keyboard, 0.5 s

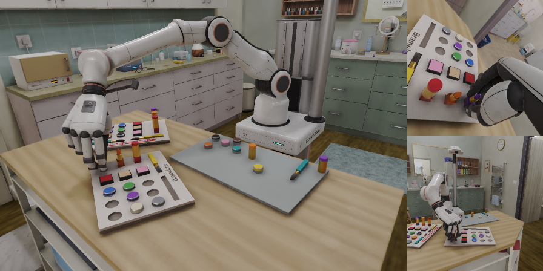R -314 380 690, -8 100 0, 6 1 -100, 10, tips 21 51 177, 34 85 179, 9 79 176, -14 61 79, -31 60 72. Base. Camera 421, -1 40 91, 100 3 0

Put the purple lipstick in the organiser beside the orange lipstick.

> a2 f4 l4 x10
